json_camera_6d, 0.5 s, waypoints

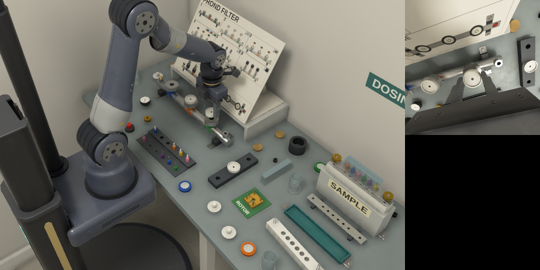R 31 -83 1476, 1 71 70, 61 55 -57, 41. Base. Camera 1892, -1 -71 -70
{"arm": {"position": [0.031, -0.083, 1.476], "rotation": [0.791, -0.432, 0.432, 0.611, 0.550, -0.569], "gripper": 0.041}, "base": [0.000, 0.000, 0.000]}

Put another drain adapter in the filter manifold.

{"arm": {"position": [0.031, -0.070, 1.490], "rotation": [0.784, -0.438, 0.440, 0.621, 0.549, -0.560], "gripper": 0.038}, "base": [0.001, 0.000, 0.000]}
